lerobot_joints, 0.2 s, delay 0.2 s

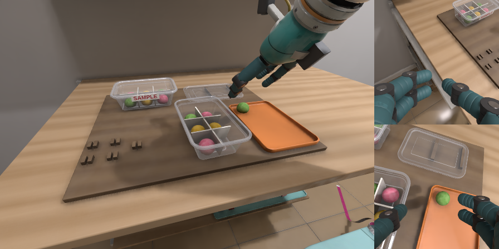R joints 43 59 -34 133 36 -92 136, 465 -232 109, 59 -2 -81, 23 -95 20, 66, tips 0 -47 146, 12 35 147, -12 36 147. L joints 52 109 -54 132 -96 27 -76, 433 302 171, 54 -37 -75, -57 -82 -1, 12, tips 0 15 146, 12 -14 147, -12 -14 147. Torso joints 468. Base. Head -14 36. Camera 192 -22 232, 78 -20 -59, -25 -97 0
{"right_j1.pos": 42.7, "right_j2.pos": 59.3, "right_j3.pos": -33.7, "right_j4.pos": 133.1, "right_j5.pos": 36.3, "right_j6.pos": -91.8, "right_j7.pos": 136.1, "right_grip.pos": 52, "right_thumb_x.pos": 0.0, "right_thumb_y.pos": -47.3, "right_thumb_z.pos": 145.8, "right_index_x.pos": 11.5, "right_index_y.pos": 35.4, "right_index_z.pos": 146.6, "right_middle_x.pos": -11.5, "right_middle_y.pos": 35.8, "right_middle_z.pos": 146.7, "left_j1.pos": 52.2, "left_j2.pos": 108.7, "left_j3.pos": -54.2, "left_j4.pos": 131.8, "left_j5.pos": -96.2, "left_j6.pos": 27.0, "left_j7.pos": -75.9, "left_grip.pos": 10, "left_thumb_x.pos": 0.0, "left_thumb_y.pos": 15.4, "left_thumb_z.pos": 145.5, "left_index_x.pos": 11.5, "left_index_y.pos": -14.3, "left_index_z.pos": 146.6, "left_middle_x.pos": -11.5, "left_middle_y.pos": -14.0, "left_middle_z.pos": 146.8, "t1.pos": 467.6, "forward.pos": 0.0, "left.pos": 0.0, "turn_left.pos": 0.0, "pan.pos": -14.3, "tilt.pos": 36.1}

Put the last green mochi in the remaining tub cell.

{"right_j1.pos": 41.0, "right_j2.pos": 64.0, "right_j3.pos": -32.1, "right_j4.pos": 131.2, "right_j5.pos": 41.5, "right_j6.pos": -81.8, "right_j7.pos": 127.7, "right_grip.pos": 33, "right_thumb_x.pos": 0.0, "right_thumb_y.pos": -30.0, "right_thumb_z.pos": 145.8, "right_index_x.pos": 11.5, "right_index_y.pos": 27.0, "right_index_z.pos": 146.7, "right_middle_x.pos": -11.5, "right_middle_y.pos": 26.1, "right_middle_z.pos": 146.8, "left_j1.pos": 52.2, "left_j2.pos": 108.8, "left_j3.pos": -54.2, "left_j4.pos": 131.9, "left_j5.pos": -96.2, "left_j6.pos": 27.0, "left_j7.pos": -75.8, "left_grip.pos": 10, "left_thumb_x.pos": 0.0, "left_thumb_y.pos": 14.7, "left_thumb_z.pos": 145.6, "left_index_x.pos": 11.5, "left_index_y.pos": -13.6, "left_index_z.pos": 146.7, "left_middle_x.pos": -11.5, "left_middle_y.pos": -13.2, "left_middle_z.pos": 146.7, "t1.pos": 467.4, "forward.pos": -0.2, "left.pos": 0.0, "turn_left.pos": 0.0, "pan.pos": -14.3, "tilt.pos": 35.9}
